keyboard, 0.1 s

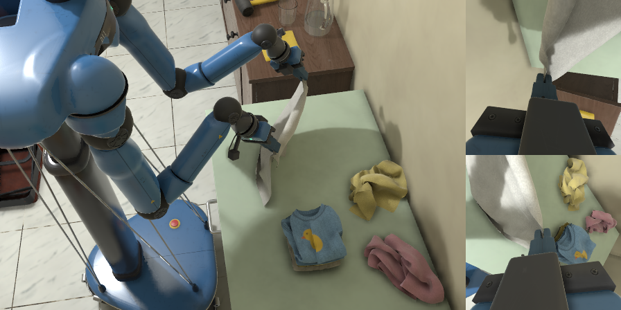R 67 1149 854, 57 82 8, 75 -47 -47, 4. L 174 1148 1138, 57 82 8, -80 53 27, 2. Base. Camera 2172, -4 81 58, 100 5 0

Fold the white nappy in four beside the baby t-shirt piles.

R> d12 r12 s2 k2 q3 l2 z3 L> a2 r12 w3 k1 q2 l2 x2
